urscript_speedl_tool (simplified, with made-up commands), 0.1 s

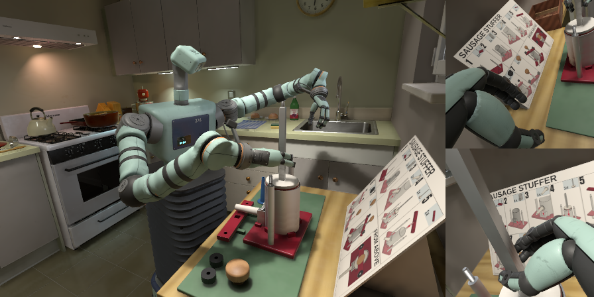R 144 218 611, 53 42 74, 82 -1 -58, 23, tips 14 22 104, 18 58 106, 4 58 105. L 341 186 910, -33 94 -9, -27 0 96, 39, tips 13 -13 104, 18 -65 106, 4 -65 105. Base. Camera 448, -2 28 96, 100 6 0

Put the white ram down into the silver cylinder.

right: speedl(in_tool([0.045, 0.002, -0.022, 0.00, 0.00, 0.00]), a=5)
right: rq_move(182)
right: set_thumb([0.000, 0.000, 0.000])
right: set_index([0.000, 0.000, 0.000])
right: set_middle([0.000, 0.000, 0.000])
left: speedl(in_tool([0.000, 0.000, 0.000, 0.00, 0.00, 0.00]), a=5)
left: rq_move(129)
left: set_thumb([0.000, 0.000, 0.000])
left: set_index([0.000, 0.000, 0.000])
left: set_middle([0.000, 0.000, 0.000])
set_base([0.000, 0.000, 0.00])
